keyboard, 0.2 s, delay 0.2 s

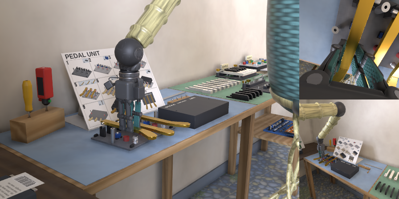R -62 365 1071, 0 100 0, 59 0 81, 24. Camera 432, 0 26 97, 100 0 0

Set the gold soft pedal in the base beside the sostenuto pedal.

> f5 x10
